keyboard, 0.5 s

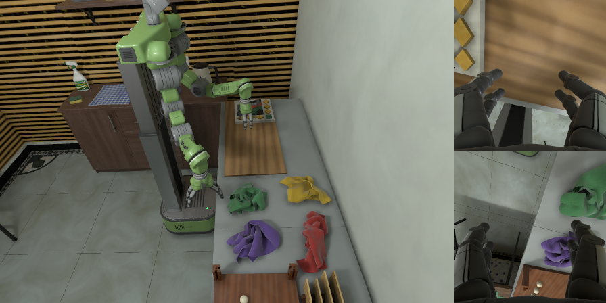R -158 950 740, 0 100 0, 96 0 28, 126, tips 18 -74 147, 18 74 147, -18 74 147, -18 -74 147. L 53 1005 1359, 0 100 1, 23 1 -97, 90, tips 18 53 147, 18 -53 147, -18 -53 147, -18 53 147. Base. Camera 1129, -4 68 74, 100 6 0

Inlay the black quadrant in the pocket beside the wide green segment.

L> a25 r16 s47 e6
